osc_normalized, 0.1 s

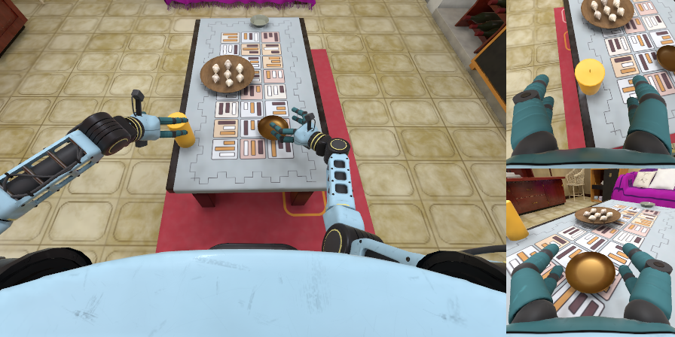R 597 -109 96, 74 62 -26, 64 -76 0, 88, tips 19 -52 131, 19 52 131, -19 52 131, -19 -52 131. L 517 276 185, 69 -13 -71, -18 -98 0, 112, tips 19 66 131, 19 -66 131, -19 -66 131, -19 66 131. Camera 105 -2 701, 45 1 -89, 1 -100 0

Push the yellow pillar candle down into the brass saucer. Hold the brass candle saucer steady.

[0.000, 0.005, -0.033, 0.000, 0.000, 0.000, -0.57, 0.000, 0.000, 0.000, 0.000, 0.000, 0.000, 0.000, 0.000, 0.000, 0.000, 0.000, 0.000, -0.001, 0.001, -0.030, 0.000, 0.000, 0.000, -1.00, 0.000, 0.000, 0.000, 0.000, 0.000, 0.000, 0.000, 0.000, 0.000, 0.000, 0.000, 0.000]
